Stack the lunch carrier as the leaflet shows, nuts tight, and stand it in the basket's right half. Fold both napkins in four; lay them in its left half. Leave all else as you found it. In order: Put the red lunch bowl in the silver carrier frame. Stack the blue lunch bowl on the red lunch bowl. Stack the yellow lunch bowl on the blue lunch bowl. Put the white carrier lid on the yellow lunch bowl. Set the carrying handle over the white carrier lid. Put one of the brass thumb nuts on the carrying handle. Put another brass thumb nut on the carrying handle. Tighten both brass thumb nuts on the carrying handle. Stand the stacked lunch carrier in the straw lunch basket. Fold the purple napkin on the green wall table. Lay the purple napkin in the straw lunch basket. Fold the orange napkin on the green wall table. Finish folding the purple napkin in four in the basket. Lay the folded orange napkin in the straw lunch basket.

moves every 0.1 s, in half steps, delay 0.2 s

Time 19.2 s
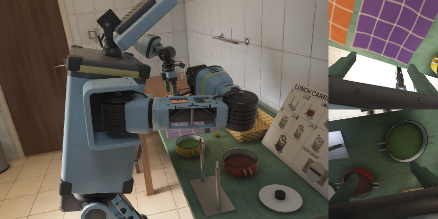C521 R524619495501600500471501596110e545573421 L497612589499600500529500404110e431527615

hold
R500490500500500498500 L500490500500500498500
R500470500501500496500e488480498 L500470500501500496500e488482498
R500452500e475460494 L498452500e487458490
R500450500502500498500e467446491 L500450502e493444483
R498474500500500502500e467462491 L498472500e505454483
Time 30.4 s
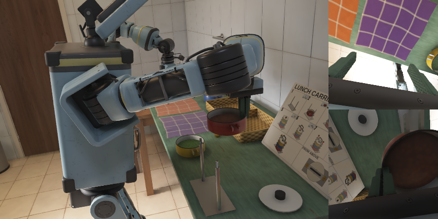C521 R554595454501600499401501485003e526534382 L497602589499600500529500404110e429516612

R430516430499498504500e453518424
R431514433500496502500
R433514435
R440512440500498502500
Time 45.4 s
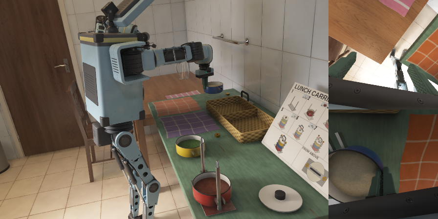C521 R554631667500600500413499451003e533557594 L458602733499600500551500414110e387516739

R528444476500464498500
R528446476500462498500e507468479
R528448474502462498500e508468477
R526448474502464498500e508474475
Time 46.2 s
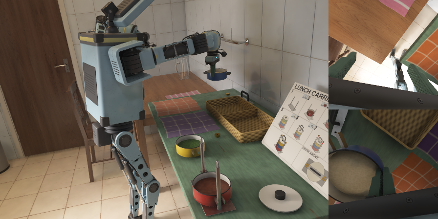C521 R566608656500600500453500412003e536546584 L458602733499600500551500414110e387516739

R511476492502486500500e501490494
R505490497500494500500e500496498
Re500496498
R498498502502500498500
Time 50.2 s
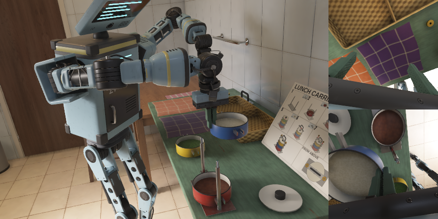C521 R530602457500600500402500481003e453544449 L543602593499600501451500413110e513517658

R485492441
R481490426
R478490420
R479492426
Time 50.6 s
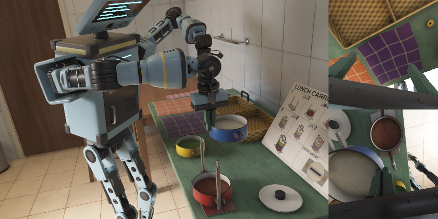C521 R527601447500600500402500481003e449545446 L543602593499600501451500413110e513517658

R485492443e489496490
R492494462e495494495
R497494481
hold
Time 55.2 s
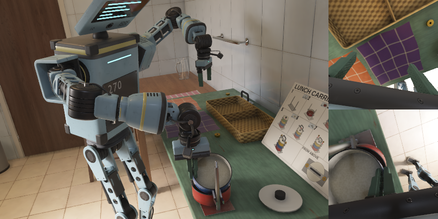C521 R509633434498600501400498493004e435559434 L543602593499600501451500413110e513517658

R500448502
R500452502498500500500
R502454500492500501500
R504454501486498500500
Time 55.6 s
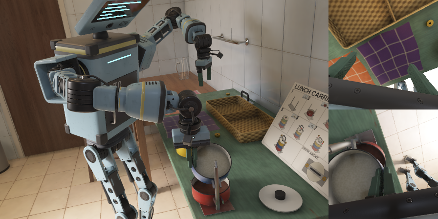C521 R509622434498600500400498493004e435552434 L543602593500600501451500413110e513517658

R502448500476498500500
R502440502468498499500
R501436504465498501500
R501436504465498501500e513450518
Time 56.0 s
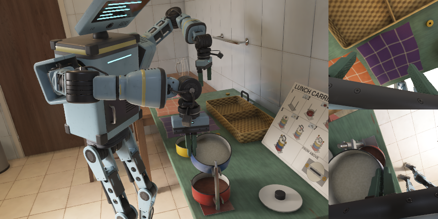C521 R510611434498598482400496492004e435545435 L543602593500600501451500413110e513516658

R504438503464498500500e515452521
R507442507465496501500e519460523
R516464529476492500500e526474526
R531482549486486498500e534484530
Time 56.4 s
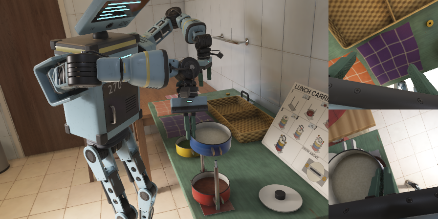C521 R511597435497590456401493492004e439535439 L543602593500600501451500413110e513517658

R539500563494484499500
R544512571498482500500
R545514574498482498500
R545516574498482498500
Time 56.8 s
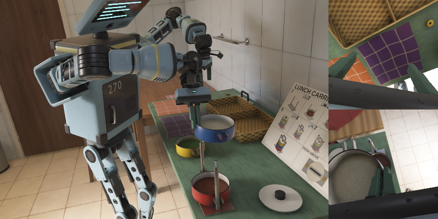C521 R519596448503587450402492481004e447534446 L543602593500600501451500413110e513517658

R545516574500482498500e544508545
R545518574500482498500e541508547
R544526571500482498500e540514545
R539538565500482498500
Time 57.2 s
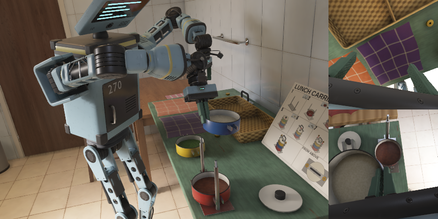C521 R529600464510586450406493468004e456536456 L543602593500600501451500413110e513516658

R529550549498486498500
R517564533
R507578517
R501580504
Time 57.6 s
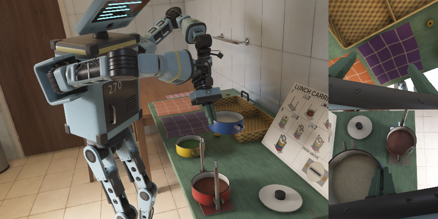C521 R535611476515586451409493459004e463543464 L543602593500600501451500413110e513517658

R498580500e509540505
R496580499e509540509
R496580501e507546509
R498574502e504546511
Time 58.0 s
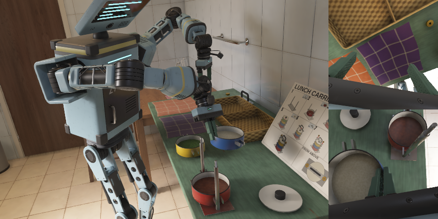C521 R535630476515586451409493459004e465553466 L543602593499600501451500413110e513517658

R498560502e505538509
R498540498e503524505
R498520500
hold
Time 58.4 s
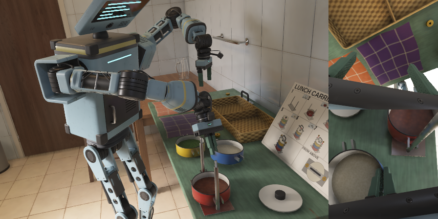C521 R534643477515586451409493459004e466561468 L543602593500600501451500413110e513516658

hold
hold
R498512500503500492500
R498520498504500488500
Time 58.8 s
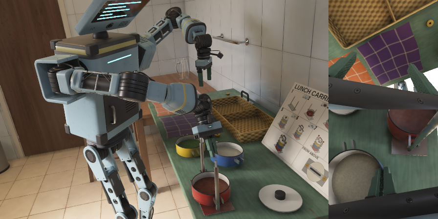C521 R534644477515586451409493459004e466562468 L543602593500600501451500413110e513517658

R496522497503500492500
R500518500501500496524
hold
hold
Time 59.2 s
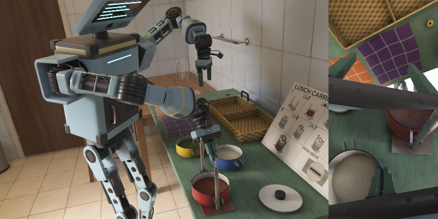C521 R534648476520586453409499459008e465564466 L543602593500600501451500413110e513517658

hold
R498502500502500500500
R498502500508500503500
R498500502515500506500
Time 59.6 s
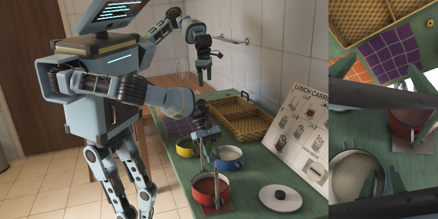C521 R534649476520586453409499459028e465564466 L543602593500600501451500413110e513517658

R500500502525500510500
R499500504530498513500
R499498504534498515500
R499498504536500514500
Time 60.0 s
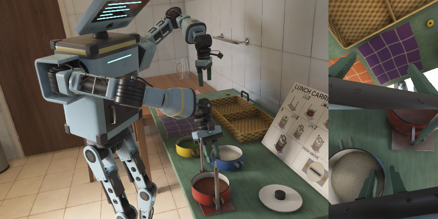C521 R533649477514594468409499458028e463565462 L543602593500600501451500413110e513517658

R499496504534500513500
R499496504530498513500
R499496504525498510500
R499498504515500506500
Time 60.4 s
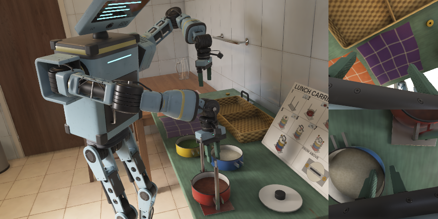C521 R533648478503600493410500457028e461569461 L543602593500600501451500413110e513517658

R500500502508500503500
hold
hold
hold
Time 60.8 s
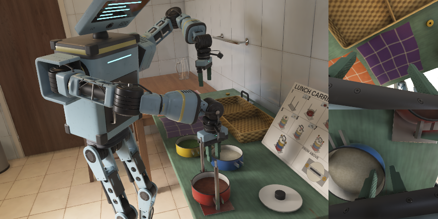C521 R533648478500600501410500457028e461570461 L543602593500600501451500413110e513517658

R499504496498502500500
R497510495498502498472
hold
hold
hold
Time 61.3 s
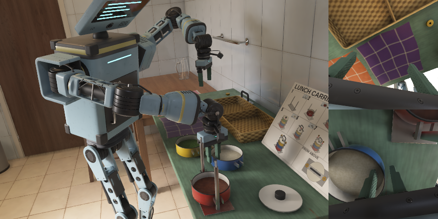C521 R533649477501600500409500458016e461571460 L543602593500600501451500413110e513517658

hold
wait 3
R502498500
hold
hold
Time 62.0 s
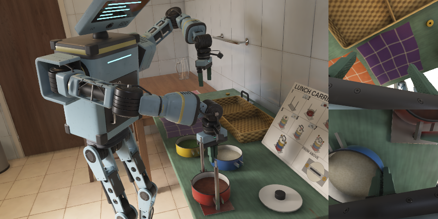C521 R533649477501600500409500458003e461571460 L543602593500600501451500413110e513517658

hold
R500480500e503482496
R500460500
R500440498500502500500
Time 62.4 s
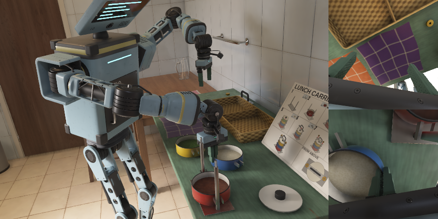C521 R533648477500600500409500458003e461569460 L543602593499600501451500413110e513517658

R497430495500504500500
R497416481500506498500
R495408469502508498500
R492408462502510500500e482448473
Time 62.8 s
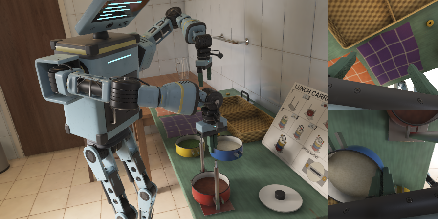C521 R533633475500600499408500460003e459561456 L543602593500600501451500413110e513516658

R492410462500510500500e481448477
R490412458500510498500e479454477
R489414452500510498500e477458478
R485426439500510498500e475466478
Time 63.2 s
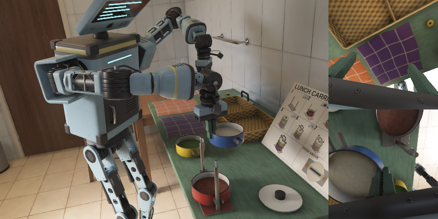C521 R531614467500600499405500467003e455550451 L543602593499600501451500413110e513517658

R483442427500512498500e475474478
R483460414500512498500e475484478
R481478410500510500500e477494478
R479492412500508500500e481500479
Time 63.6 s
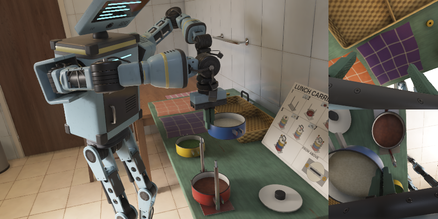C521 R527600451500600499403500476003e450545447 L543602593500600501451500413110e513516658

R482496418500508498500e482502483
R487494437500506498500
R490498460500504498500
R497500481
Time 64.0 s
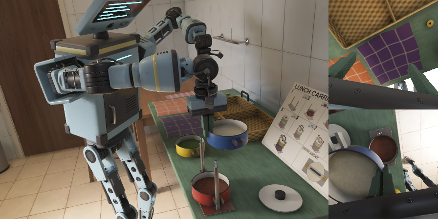C521 R524599433500600500402499481003e447545443 L543602593500600501451500413110e513517658

hold
hold
hold
R479502505500502498500
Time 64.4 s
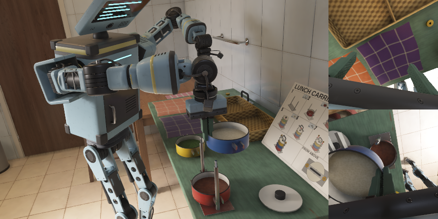C521 R523600431500600499402500482003e447545443 L543602593500600501451500413110e513517658

R456506511500504498500
R439506513500504498500
R437510515502504498500e434496457
R451522513502504498500e452502470
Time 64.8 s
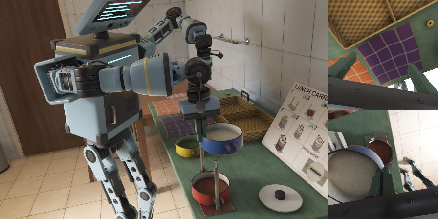C521 R515601433500600499401500484003e437545436 L543602593499600501451500413110e513517658

R474532508e474510484
R491540503
R498546500
R500548500
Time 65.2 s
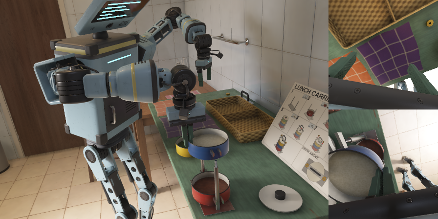C521 R508608434501600500401501486003e430547432 L543602593499600501451500413110e513517658

R502546500
R500554498
R503560496
R503564496e508526503
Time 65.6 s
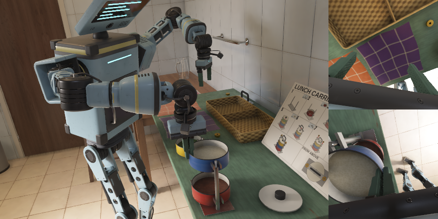C521 R508619434501600500401501486003e431553431 L543602593500600501451500413110e513517658

R502564498e509524505
R500554498e508524503
R500538498
R500528498
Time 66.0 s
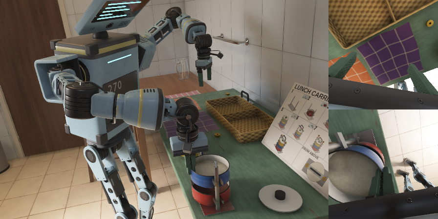C521 R508633434500600500401500485003e433559433 L543602593500600501451500413110e513516658

R500518498
R500510498
hold
hold
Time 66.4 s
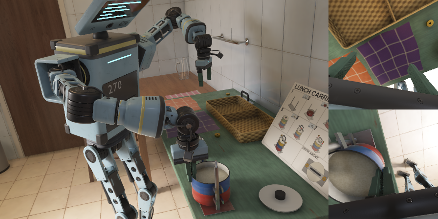C521 R508637434501600500401501485003e433561433 L543602593500600501451500413110e513517658

R500504502
R499502506
R499502508
R498502510
hold
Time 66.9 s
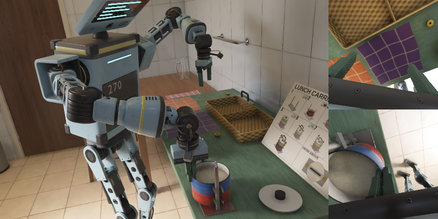C521 R508637434501600500401501485003e433561433 L543602593499600501451500413110e513517658

hold
hold
R500498500
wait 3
R500500500500500500523
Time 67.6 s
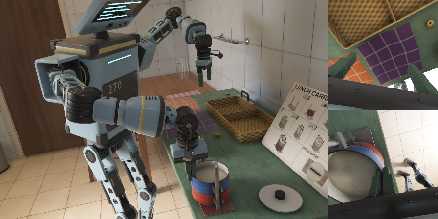C521 R508637435501600500401501486003e433561433 L543602593499600501451500413110e513517658

hold
hold
hold
R500492500
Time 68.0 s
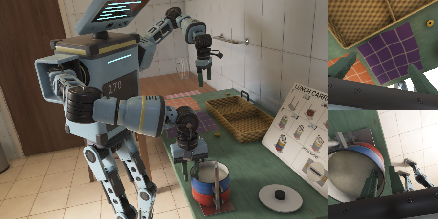C521 R508637435501600500401501486026e433561433 L543602593500600501451500413110e513517658

R499474504
R501450504
R499430504
R500418502
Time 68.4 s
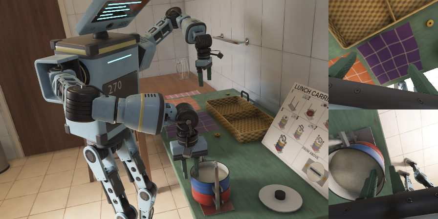C521 R508632435501600500401501486026e432559432 L543602593500600501451500413110e513517658

R500416500e494458499
R499416504500500500508e496456499
R498420516e496460501
R494438538
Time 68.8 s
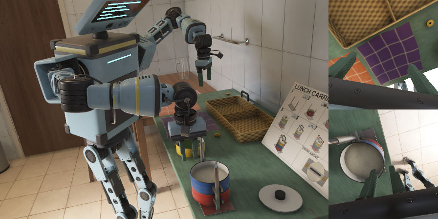C521 R508613435501600500401501486026e431550432 L543602593500600501451500413110e513516658

R493466570500498500500
R490502594
R489520599500498502500
R489530599e521502509
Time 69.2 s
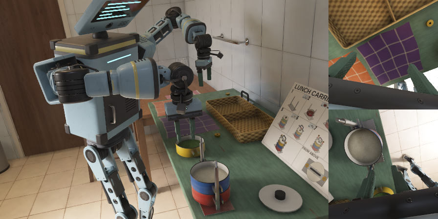C521 R506606449501600500401501485034e430546432 L543602593499600501451500413110e513516658

R489542595502498502500e524506512
R490550590502496500500
R490552590500496500500
R489552587
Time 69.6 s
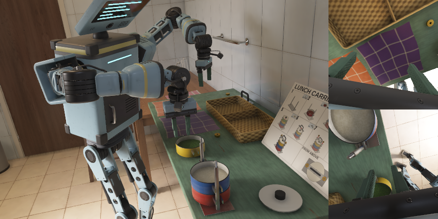C521 R504614471500600500401501483034e436548434 L543602593500600501451500413110e513517658

R490552590
R490552590500498500500
R490552590e545522535
R489550585500498500500e547522540
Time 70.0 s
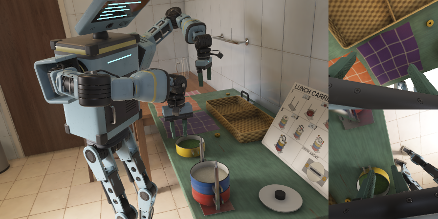C521 R501625490500600500402500482034e444554440 L543602593500600501451500413110e513517658

R491546582500498500500e542524541
R491540569
R495526548500498500500
R496518528
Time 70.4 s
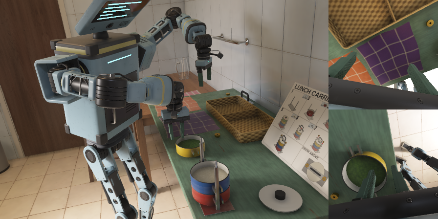C521 R499635508500600500402500480034e453558449 L543602593500600501451500413110e513516658

R500508512
R500502502
hold
hold
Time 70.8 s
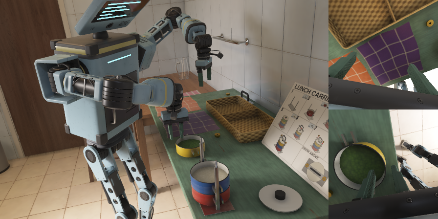C521 R498638512500600500402500480034e455560451 L543602593500600501451500413110e513516658

hold
hold
hold
R498500498
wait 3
R498516502
R496532501
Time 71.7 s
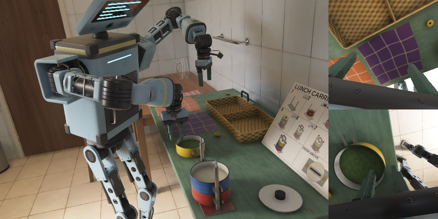C521 R498638512500600500402500480034e455560451 L543602593500600501451500413110e513516658

R496538499500502500500
R500534500
R500532500
R500528500
